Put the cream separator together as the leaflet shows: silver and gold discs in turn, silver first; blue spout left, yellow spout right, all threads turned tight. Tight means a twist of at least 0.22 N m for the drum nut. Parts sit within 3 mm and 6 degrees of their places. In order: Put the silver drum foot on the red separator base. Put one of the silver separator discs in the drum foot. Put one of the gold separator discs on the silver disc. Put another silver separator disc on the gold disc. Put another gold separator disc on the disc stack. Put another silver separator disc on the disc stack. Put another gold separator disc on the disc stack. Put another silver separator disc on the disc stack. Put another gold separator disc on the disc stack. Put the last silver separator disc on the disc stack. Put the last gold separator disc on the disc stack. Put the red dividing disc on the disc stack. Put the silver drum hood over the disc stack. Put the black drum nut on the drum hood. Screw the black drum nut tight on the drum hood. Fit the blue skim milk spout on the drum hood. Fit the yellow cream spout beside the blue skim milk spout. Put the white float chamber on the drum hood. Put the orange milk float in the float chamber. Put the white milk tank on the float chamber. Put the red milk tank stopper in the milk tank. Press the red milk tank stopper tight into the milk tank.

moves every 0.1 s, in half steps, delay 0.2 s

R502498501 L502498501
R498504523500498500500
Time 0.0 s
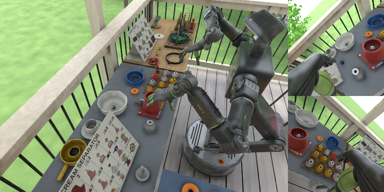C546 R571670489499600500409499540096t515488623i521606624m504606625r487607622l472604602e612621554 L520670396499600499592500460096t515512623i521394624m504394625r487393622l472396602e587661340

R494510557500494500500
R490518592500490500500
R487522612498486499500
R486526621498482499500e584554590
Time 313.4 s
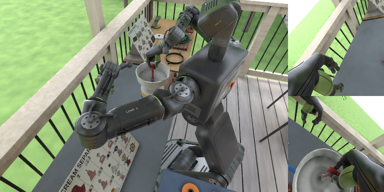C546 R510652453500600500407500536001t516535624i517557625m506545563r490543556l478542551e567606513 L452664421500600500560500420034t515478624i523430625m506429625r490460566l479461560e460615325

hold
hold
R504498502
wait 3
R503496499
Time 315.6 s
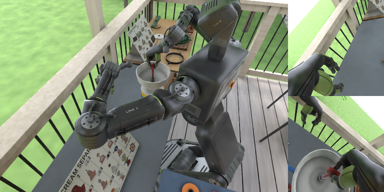C546 R510651453500600500407500536001t516535624i517557625m506545563r490543556l478542551e567606513 L452664421500600500560500420034t515478624i523430625m506429625r490460566l479461560e460615325

R502502501
R502502501
R504502502
R504502502
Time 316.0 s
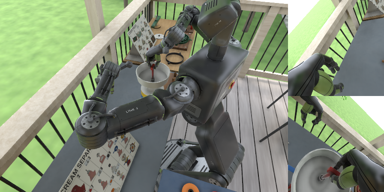C546 R510652453500600500407500536001t516535624i517557625m506545563r490543556l478542551e567607514 L452664421500600500560500420034t515478624i523430625m506429625r490460566l479461560e460615325

R504504500
R504498500
hold
R502498501
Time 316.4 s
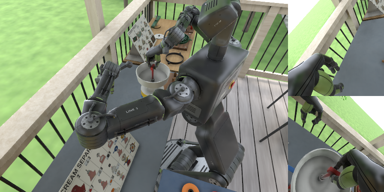C546 R510652453499600500407499536001t516535624i517557625m506545563r490543556l478542551e567607514 L452664421500600500560500420034t515478624i523430625m506429625r490460566l479461560e460615325

hold
hold
hold
R502500501t502523491i504476489m500500501r500500501l500500501
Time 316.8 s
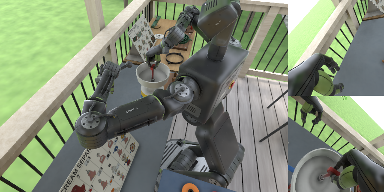C546 R510652453500600500407500536001t516535624i517557625m506545563r490543556l478542551e567607514 L452664421500600500560500420034t515478624i523430625m506429625r490460566l479461560e460615325

R502506501t505538479i508462476
R504510500t507547469i511455465
R504516500
R504520500500502500500i512454464m500500499
R504522500501504498500t508541474i513450463r500500499l501500499
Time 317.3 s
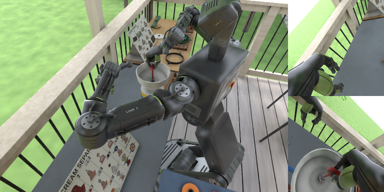C546 R510653453499600500407499536000t515538623i516558625m506545564r490543557l478542552e567607514 L452664421500600500560500420034t515478624i523430625m506429625r490460566l479461560e460615325

R507522499499504497500t507535478i513445461
R508522497t507530481i514442460
R510524498
R510524498t506525484i515438459
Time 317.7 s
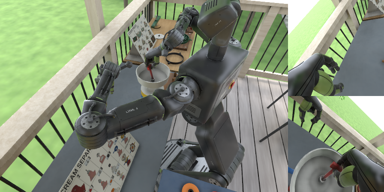C546 R509655453498600500408498538000t515550618i514570626m506545563r490543556l478542551e566609514 L451664421500600500560500420034t515478624i523430625m506429625r490460566l479461560e460615325

R510524498
R510526498t506527480i514439464
R512528499
R512528499
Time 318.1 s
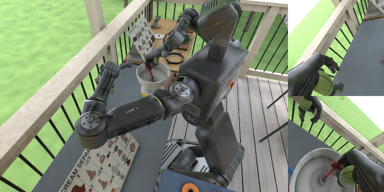C546 R509656453497600500408497538000t516553617i514572626m506545563r490543556l478542551e566610514 L452664421500600500560500420034t515478624i523430625m506429625r490460566l479461560e460615325

R509530500
R509530500
R509530500t505523484
R509532500
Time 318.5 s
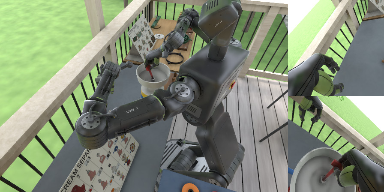C546 R509657453497600500408497538000t516555615i514574625m506545563r490543556l478542551e566610514 L452664420500600500560500420034t515478624i523430625m506429625r490460566l479461560e460615325

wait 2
R509528500t505519488i513439469
R509520500t504514493i511444476m500501499r499501499
R509512500t503507497i509450482l500501499
R509508500t501501501i507458488m500501498
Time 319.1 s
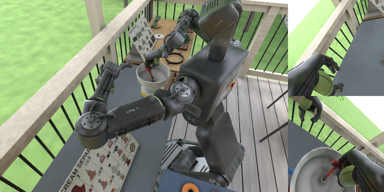C546 R509657453497600500408497538000t516556615i514574625m506545563r490543556l478542551e566611514 L452664420500600500560500420034t515478624i523430625m506429625r490460566l479461560e460615325

R510506498t500496503i505466492m500500499
R510506498t500496503i504472494
R505500498i502485496m500500501l500499501
Rt501503499i501495499
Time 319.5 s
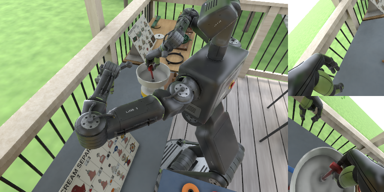C546 R510657453499600500408499538000t515541622i516559625m506546561r490544555l478543550e566610514 L451664421500600500560499420034t515478624i523430625m506429625r490460566l479461560e460615325

Rt501500500i500499500m500500502r500499501
Ri500499500m500499504r500499503l501499502
R504498500m500499504r500499504l501499503
Rt500502499i500497499m500499504r500499503l501499503
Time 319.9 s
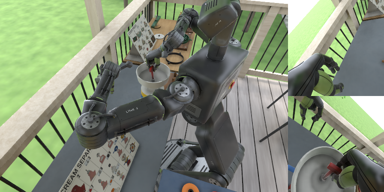C546 R510657453500600500407500538000t516538623i516556625m506545562r490543556l478542551e566610514 L452664421500600500560500420034t515478624i523430625m506429625r490460566l479461560e460615325

Rr500499502
hold
Rt500502500m500500501r500500501l501500501
Ri500498500
Rt500501500i500499500l500500499
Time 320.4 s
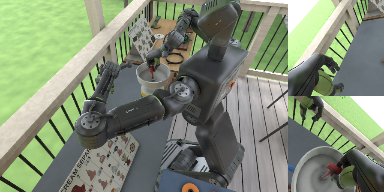C546 R510657453500600500407500538000t516538623i516556625m507544567r490542560l479540554e566610514 L451664421500600500560500420034t515478624i523430625m506429625r490460566l479461560e460615325

Rt500498500i500502500m500500499r500500499l500500499
Rt500496500i500504500
Rt500492500i499509500m500500501r500499500l500500501
Rt500490501i499512500m500500502r500500502l501499502
Rt499491501i499509500r500500502l501498503
Rm500500502r500500502l501499503
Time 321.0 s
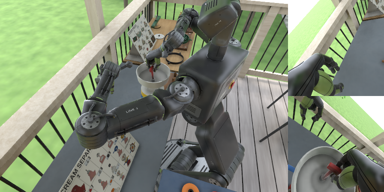C546 R510657453500600500407500538003t516534623i516560626m507544567r490542559l478540554e566610514 L452664421500600500560500420034t515478624i523430625m506429625r490460566l479461560e460615325

Rt499497500m500500502r500500502l500499502
Rm500500502r500500502l500500502
Rt500499500m500500503r500500502
Rt500499500r500500502l501500502
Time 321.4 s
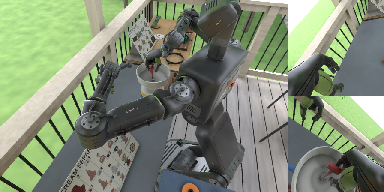C546 R510657453500600500407500538016t515526624i515569626m507544570r490541563l479539557e566610514 L452664421500600500560500420034t515478624i523430625m506429625r490460566l479461560e460615325

Rm499500504
Rm499500504r500500501
Rm499500505r500499501
R503502499m500500505
Rr500499501
R503502499m500501503
